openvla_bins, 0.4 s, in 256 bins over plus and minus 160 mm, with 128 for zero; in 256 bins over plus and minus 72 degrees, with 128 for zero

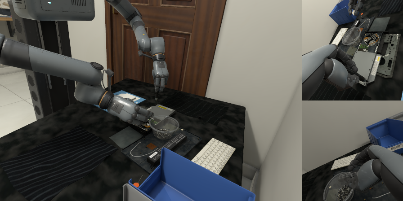R -16 48 661, 69 28 67, 55 39 -73, 8, tips 17 29 123, 25 63 125, 6 44 75, -13 40 66. L 31 -62 921, -7 88 48, -27 -48 84, 8, tips 17 -34 123, 25 -58 124, 6 -59 124, -14 -43 56. Base. Camera 960, 7 -90 -44

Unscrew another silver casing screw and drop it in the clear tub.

128 128 128 128 128 128 22 128 128 128 128 128 128 128 128 128 128 128 128 125 129 124 121 185 158 0 128 128 128 128 128 128 128 128 128 128 128 128 128 128 128
